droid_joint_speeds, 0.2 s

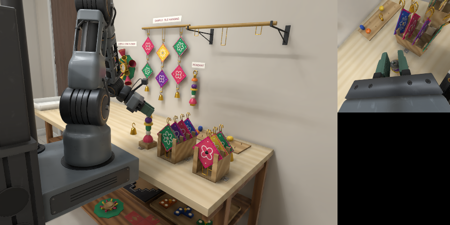R joints -42 12 139 103 -58 148, 395 94 168, 62 -56 -55, -68 -73 -3, 22. Torso joints 448. Base. Camera -228 -604 410, 71 66 -25, 69 -72 5

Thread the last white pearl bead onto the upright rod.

[0.00, 0.02, 0.00, -0.02, 0.01, 0.03, 0.59, 0.000, 0.000, 0.000, 0.00]
